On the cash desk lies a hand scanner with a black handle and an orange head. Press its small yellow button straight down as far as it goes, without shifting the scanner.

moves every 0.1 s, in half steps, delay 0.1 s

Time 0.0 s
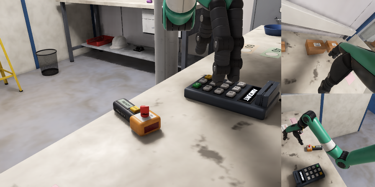C526 R532541360500600500510500400119t521486652i530630654m506630655

hold
Rt509505502i500504498m500501500
Rt546532501i502518492m500511498
Rt571569484i504529484m500528494
Rt560598459i506534476m500541485
Rt511604443i506530473m501543476
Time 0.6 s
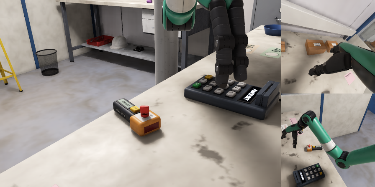C526 R532541360500600500510500400097t585535646i533652643m506652651

Rt477574456i504520481m501523484
Rt476533481i501507493m500512489
Rt488508497i498499501m500503497
Rt497490508i491470522m499477515
Rt491474515i488429532m499410522
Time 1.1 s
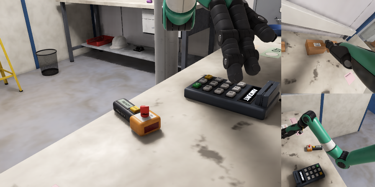C526 R532541360500600500510500400033t577623595i535669629m506685630

Rt478458513i493406521m501378480
Rt464448500i499427503m503407444
Rt466457494i501464495m502463447
Ri500494499
Rt488489495i499502500m501499494
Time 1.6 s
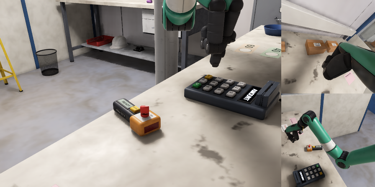C526 R532541360500600500510500401000t544565606i527553651m508555596

Rt489493496i498509502
R491502508498500499500t489491497
R473508520494500498500t487489497i497514504m500500499
R455514533490500497500t491492497i497513503
R440522544488500495500t496495496i499503500
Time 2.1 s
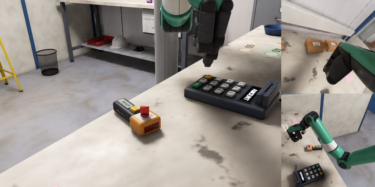C526 R528542363501600497510497401000t533556604i526559652m509555593

R431528552485500493500t498498497i498506502
R424534557484500492500t497499497i499505503
R420538559484500492500
R422544557485500493500i500495499
R431550552484500494500
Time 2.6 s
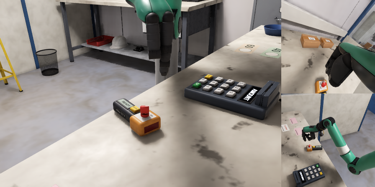C526 R508551377508598482509481402000t530554601i525566655m509555593

R440552544487500494500t500501499i501495499
R455552533488500495500i501496500
R468550523490500497500
R483540514493500496500
R492530506i499500500
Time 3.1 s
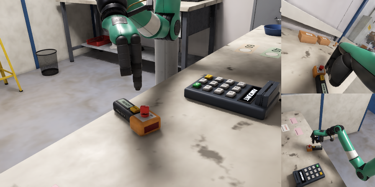C526 R495564386513594470508469405000t530555600i526559653m509555593

R499518502498502499500
hold
hold
R500502500i500499500
R499510502
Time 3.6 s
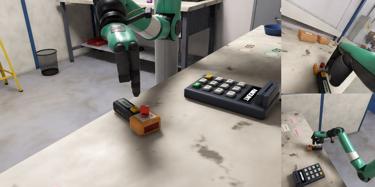C526 R495568387513594468507467406000t530555600i526561654m509555593

R496518505
R495524503
R496526502
R499524502
R500522500
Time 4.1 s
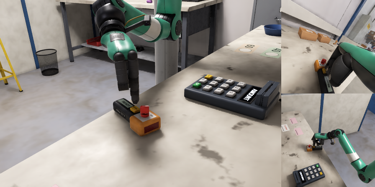C526 R494573387513594468507467406000t530554600i526560654m509555593

R500518500
R500512500
R500510500
R500510500
R500508500
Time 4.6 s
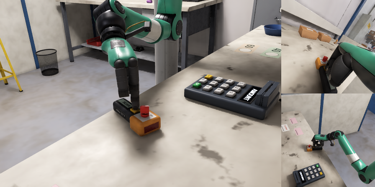C526 R494577387513594468507467406000t530554600i526560654m509555593

R500510500
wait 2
R500492500
R500472500
R500438500
R500410500
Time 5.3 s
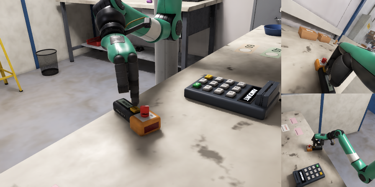C526 R494573387513594468507467406000t530554600i526560654m509555593

R500402500
R500408500500498500500
R500428500
R498452499
R501476498
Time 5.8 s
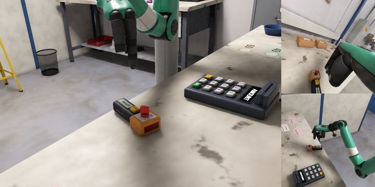C526 R494550387513594468508467406000t530554600i526560654m509555593

R501492498
hold
hold
hold
hold
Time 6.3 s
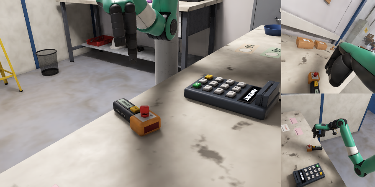C526 R494548387514594468508467406000t530554600i526560654m509555593

hold
hold
hold
hold
hold
